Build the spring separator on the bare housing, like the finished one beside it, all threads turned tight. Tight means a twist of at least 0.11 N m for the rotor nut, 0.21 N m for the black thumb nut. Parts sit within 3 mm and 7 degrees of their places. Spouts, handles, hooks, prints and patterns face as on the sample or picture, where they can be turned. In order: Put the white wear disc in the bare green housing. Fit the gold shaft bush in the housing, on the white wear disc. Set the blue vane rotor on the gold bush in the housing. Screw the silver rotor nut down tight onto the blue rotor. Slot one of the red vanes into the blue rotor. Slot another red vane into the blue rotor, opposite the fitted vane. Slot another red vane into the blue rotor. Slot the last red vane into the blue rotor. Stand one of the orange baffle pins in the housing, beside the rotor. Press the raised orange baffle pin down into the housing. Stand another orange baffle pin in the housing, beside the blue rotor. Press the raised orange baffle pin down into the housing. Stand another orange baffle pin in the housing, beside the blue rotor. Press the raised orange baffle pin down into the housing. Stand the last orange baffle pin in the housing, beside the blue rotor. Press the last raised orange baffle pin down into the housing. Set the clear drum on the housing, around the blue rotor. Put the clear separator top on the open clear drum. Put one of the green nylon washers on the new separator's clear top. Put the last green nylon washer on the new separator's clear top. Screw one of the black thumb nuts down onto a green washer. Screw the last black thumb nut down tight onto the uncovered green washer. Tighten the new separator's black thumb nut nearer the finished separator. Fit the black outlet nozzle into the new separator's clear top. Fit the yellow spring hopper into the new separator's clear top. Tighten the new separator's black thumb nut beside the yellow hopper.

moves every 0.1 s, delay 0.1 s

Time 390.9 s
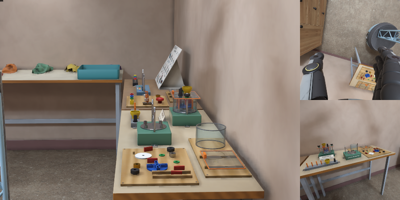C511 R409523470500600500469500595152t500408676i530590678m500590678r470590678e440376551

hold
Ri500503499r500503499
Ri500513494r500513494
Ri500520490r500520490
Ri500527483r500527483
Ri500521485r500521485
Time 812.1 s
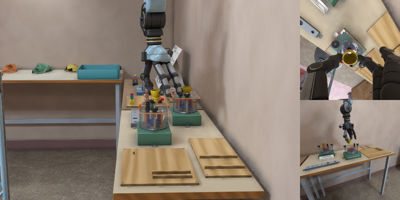C511 R509574664505600495567493426039t500468675i530595676m500530677r470595677e502398623

hold
hold
hold
R500502500
R500504500501500500500
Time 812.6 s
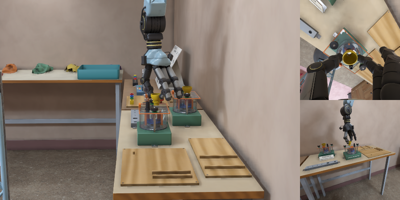C511 R508576665505600495567492426039t500468675i530594676m500530677r470595677e503400623

R500504500
hold
hold
hold
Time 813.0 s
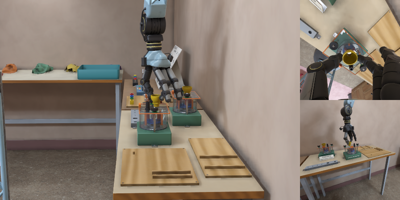C511 R508577664505600496567493426039t500468675i530594676m500530677r470595677e503401622

R500500500
R500501500499500501500
R500502500
hold
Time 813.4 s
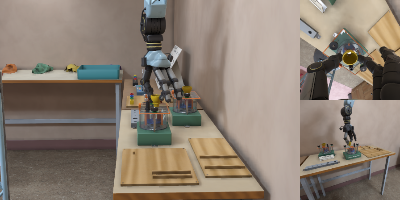C511 R508577664505600495567493426039t500468675i530594676m500530677r470595677e503401624

hold
R500500500
R499500501
R499501501
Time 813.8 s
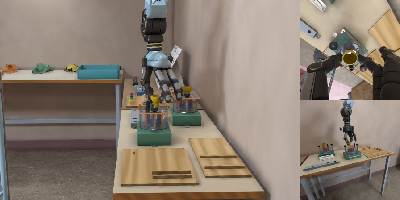C511 R508578664504600495567493426039t500468675i530594676m500530677r470595677e504401624

hold
R500502500
R500502500
hold
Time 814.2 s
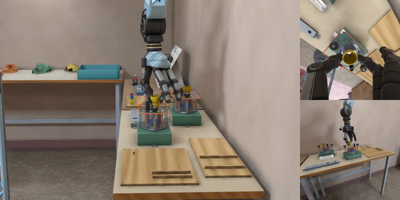C511 R508578665504600495567493426039t500468675i530594676m500530677r470595677e504402624

hold
R500504500
R500507500
R500509500
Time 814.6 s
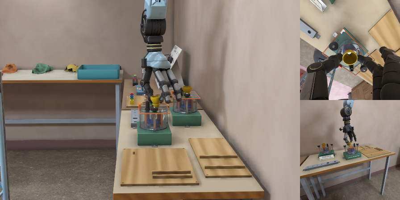C511 R508579665505600495567493426039t500468675i530594676m500530677r470595677e504403624

R500509500
R499507500
hold
R500501500
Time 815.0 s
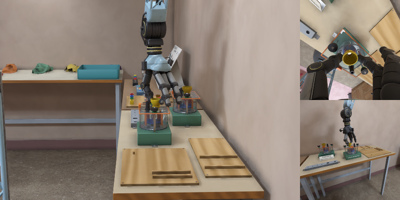C511 R508581665505600495567493426038t500468675i530594676m500530677r470595677e505405624

R500498500
R500498500
hold
hold
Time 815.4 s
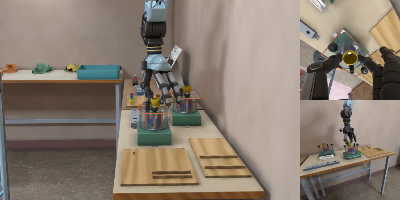C511 R508581665504600495567493426038t500468675i530594676m500530677r470595677e504404624

Rt500509498m500486497
Rt500501500m500499500
Rt500499500m500501500
hold
Rt500499499m500500499
Rt500499500
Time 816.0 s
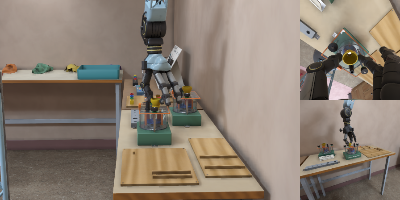C511 R508580665504600495567493426044t500465675i530595676m500532677r470595677e504404624

Rt500495500i500502499m500504500r500502499
Rt500495500i500516492m500505500r500516491
Ri500517491r500520488
Ri500516490r500519488
Ri500512491r500514490
R499499500i500512491r500510492
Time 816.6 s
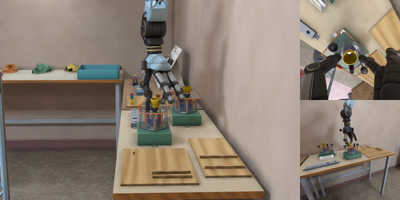C511 R508580665504600495567493426053t500461675i530613667m500537678r470615664e504404624

Ri500509492r500507494
Ri500506495
hold
hold
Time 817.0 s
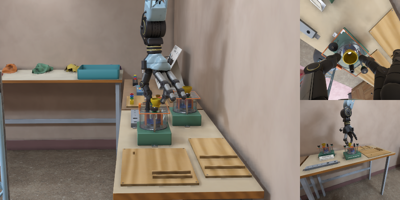C511 R508580665504600495567493426053t500461675i530625657m500537678r470624657e504404624

R500491500
R500482500e495483497
R500485500e496486496
Re499495499
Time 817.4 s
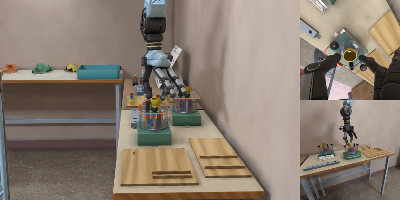C511 R508575665505600495567493426053t500461675i530625657m500537678r470624657e503399623

hold
hold
R499496502501494500500t500501500m500499500
R499493504501487500500t500504500m500496500
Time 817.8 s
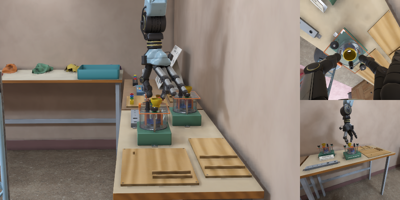C511 R508575665505600495569493428053t500461675i530625657m500537678r470624657e503398624

R498493507501479501500
R498496510500472501500t500504500m500496500
R498498512500468501500t500504500m500496500e500490528
R497499513501466502500t500504500m500496500e500491531
